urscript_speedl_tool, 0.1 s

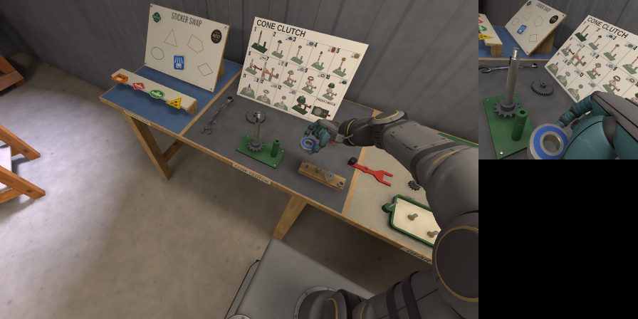R 202 484 379, -42 91 -4, -9 0 100, 28, tips 13 10 105, 13 65 105, 5 38 53. Base. Camera 1459, 0 83 55, 100 0 0

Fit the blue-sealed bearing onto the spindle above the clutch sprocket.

speedl(in_tool([0.190, 0.134, -0.017, -0.06, 0.00, 0.12]), a=5)
rq_move(214)
set_thumb([0.000, 0.000, 0.000])
set_index([0.000, 0.000, 0.000])
set_middle([0.000, 0.000, 0.000])
set_base([0.000, 0.000, 0.00])
